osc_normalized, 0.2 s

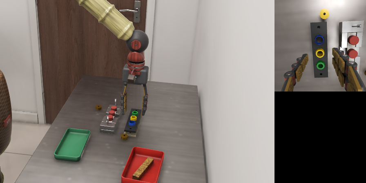R 737 -22 71, 0 0 -100, -100 6 0, 62. Camera 821 -1221 747, -6 89 -45, 99 9 5

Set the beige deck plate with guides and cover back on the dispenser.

[0.001, 0.000, -0.019, 0.000, 0.000, 0.000, 0.07]
